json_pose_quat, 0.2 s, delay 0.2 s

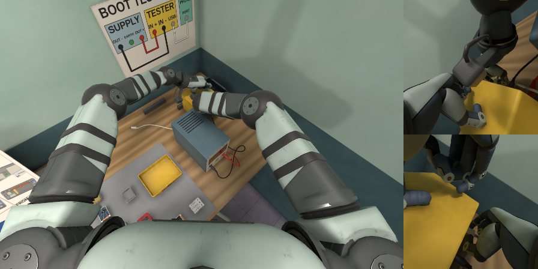R 644 -54 838, 33 14 -93, 66 -74 13, 2, tips 9 28 89, 15 49 93, 5 38 53, -8 36 47. L 665 7 905, 18 -25 -95, -32 90 -30, 19, tips 15 -16 90, 14 -59 91, 5 -36 63, -9 -34 55. Base. Head 1 60. Camera 121 -2 1469, 50 1 -87, 2 -100 0
{"right": {"position": [0.644, -0.054, 0.838], "rotation": [0.003, -0.914, -0.361, -0.183], "gripper": 0.002, "thumb": [0.009, 0.028, 0.089], "index": [0.015, 0.049, 0.093], "middle": [0.005, 0.038, 0.053], "ring": [-0.008, 0.036, 0.047]}, "left": {"position": [0.665, 0.007, 0.905], "rotation": [0.069, -0.173, 0.972, -0.141], "gripper": 0.019, "thumb": [0.015, -0.016, 0.090], "index": [0.014, -0.059, 0.091], "middle": [0.005, -0.036, 0.063], "ring": [-0.009, -0.034, 0.055]}, "base": [0.000, 0.000, 0.000], "head": [0.024, 1.047]}

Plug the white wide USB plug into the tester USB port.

{"right": {"position": [0.644, -0.056, 0.837], "rotation": [0.005, -0.913, -0.365, -0.184], "gripper": 0.000, "thumb": [0.017, 0.050, 0.075], "index": [0.021, 0.025, 0.073], "middle": [0.005, 0.037, 0.053]}, "left": {"position": [0.663, 0.010, 0.898], "rotation": [0.065, -0.176, 0.972, -0.143], "gripper": 0.024, "thumb": [0.018, -0.011, 0.090]}, "base": [0.000, 0.000, 0.001], "head": [0.023, 1.045]}
